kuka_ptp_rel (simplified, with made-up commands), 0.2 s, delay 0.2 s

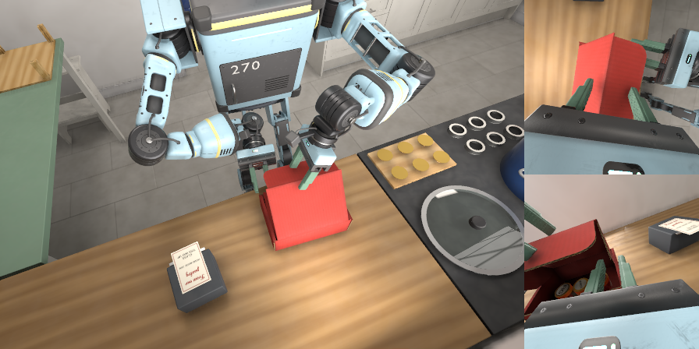R joints 88 25 -114 125 -19 -109 112, 465 -98 965, 98 -8 -17, -9 -99 -6, 24. L joints 95 20 -69 95 82 -85 -21, 498 -4 1037, 7 -38 -92, -100 1 -7, 64. Torso joints 470. Base. Camera 866 -161 1629, -55 9 -83, 25 97 -6

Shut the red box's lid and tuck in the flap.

R: PTP_REL {A1 1.10, A2 10.53, A3 10.37, A4 0.67, A5 17.45, A6 17.10, A7 -14.78}
L: PTP_REL {A1 -0.14, A2 0.06, A3 -0.05, A4 -0.01, A5 -0.01, A6 0.09, A7 -0.07}
L: GRIP(63.8)
